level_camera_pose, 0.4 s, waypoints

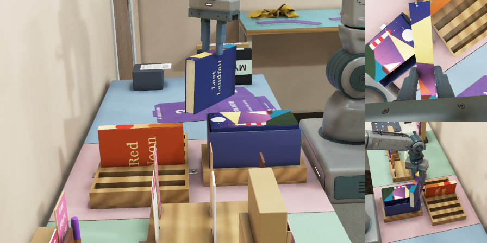R 59 283 1301, -6 100 0, -84 -5 54, 26. Camera 1379, -1 33 94, 100 4 0
R515571575494600500416495554026

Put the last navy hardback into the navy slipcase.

R530571577493600500475498597000
